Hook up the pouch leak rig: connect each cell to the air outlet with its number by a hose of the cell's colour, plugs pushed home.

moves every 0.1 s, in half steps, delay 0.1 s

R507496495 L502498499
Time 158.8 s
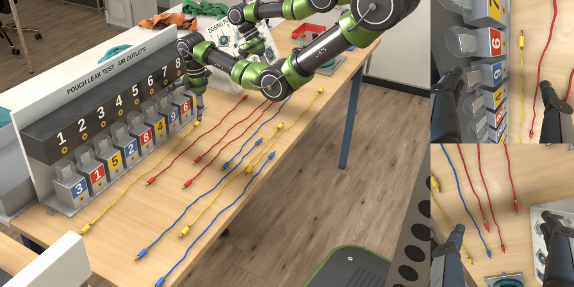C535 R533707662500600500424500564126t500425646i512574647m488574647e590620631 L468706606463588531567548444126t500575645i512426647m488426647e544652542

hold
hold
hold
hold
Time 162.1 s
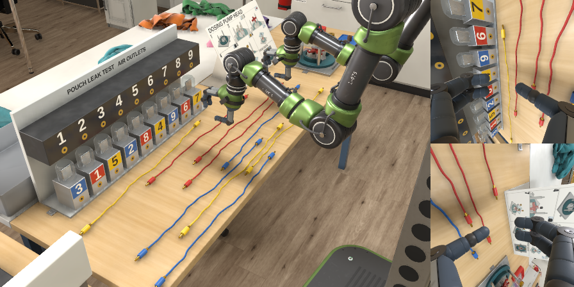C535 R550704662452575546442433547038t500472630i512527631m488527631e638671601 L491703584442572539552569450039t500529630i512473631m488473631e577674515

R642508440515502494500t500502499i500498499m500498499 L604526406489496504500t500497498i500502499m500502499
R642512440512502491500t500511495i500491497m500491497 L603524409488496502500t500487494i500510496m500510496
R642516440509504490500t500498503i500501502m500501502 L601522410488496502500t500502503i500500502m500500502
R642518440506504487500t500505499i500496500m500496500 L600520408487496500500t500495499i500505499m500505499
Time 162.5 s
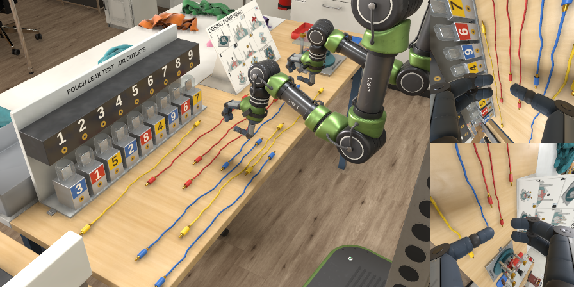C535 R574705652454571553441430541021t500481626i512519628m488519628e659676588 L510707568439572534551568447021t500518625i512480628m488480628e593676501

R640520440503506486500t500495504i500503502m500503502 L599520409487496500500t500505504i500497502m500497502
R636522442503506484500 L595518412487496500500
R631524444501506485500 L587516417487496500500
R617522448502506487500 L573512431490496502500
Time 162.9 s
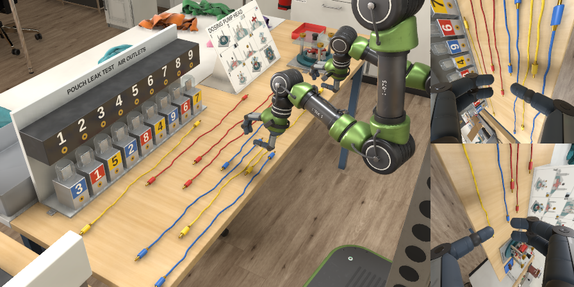C535 R596709643460573556437434541026t500478629i512521630m488521630e678675578 L525711554438574527552564443025t500522629i512479630m488479630e606674487

R599518455500504489500 L556508443
R567512469502504493500 L536506464496498501500
R536508482501502496500
L508502493
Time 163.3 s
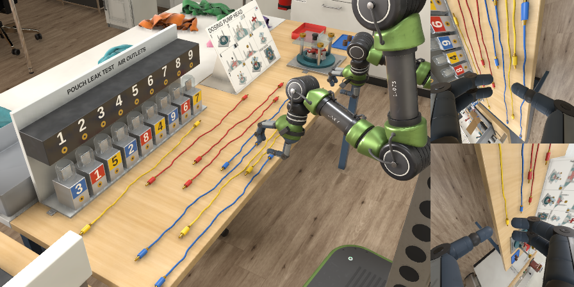C535 R610711636465574557435437542028t500477630i512522630m488522630e692670570 L533712545437574524552563442027t500523629i512478630m488478630e613670477

R504502499
hold
hold
hold
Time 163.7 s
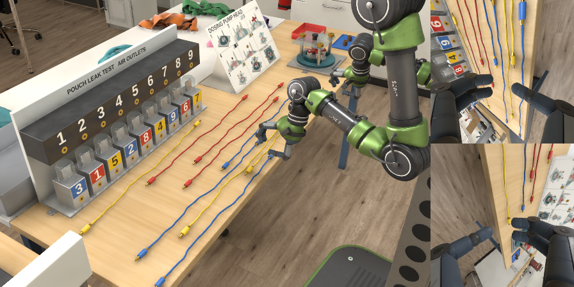C535 R612712636466575557434438542028t500477630i512522630m488522630e694670569 L534712544437574524552562442027t500523629i512478630m488478630e614670475

hold
hold
L502498499
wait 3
R500496500 L502496499
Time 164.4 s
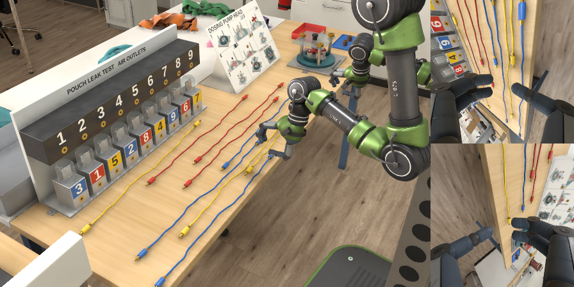C535 R612712636466575557434438542028t500477630i512522630m488522630e693670569 L534712544437574524552562442027t500523629i512478630m488478630e614670475

R500484500e500486500 L500486500e498486501
R500468500e500468500 L500468500e498470501
R502448499e500452500 L500448500e498454501
R502434499e500446500 L500434500e498446501
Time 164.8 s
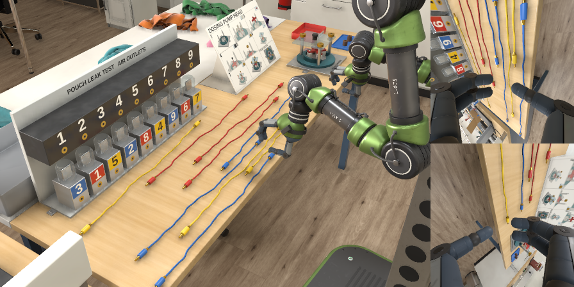C535 R612709636466575557434438542028t500477630i512522630m488522630e693668569 L534709544437574524552562442027t500523629i512478630m488478630e614668475

R502432499e500444500 L502432499e498444501
R502436499e500444500 L502436499e498444501
R500442500e500444500 L502442499e500444500
R500444500e500444500 L500446500e500444500
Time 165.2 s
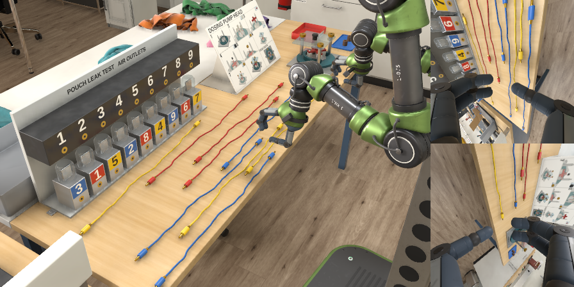C535 R612699636466575557434438542028t500477630i512522630m488522630e693660569 L534699544437574524552562442027t500523629i512478630m488478630e614660475

R500450500e500442500 L500450500e500442500
R499462498e502448499 L500462500e500448500
hold
hold
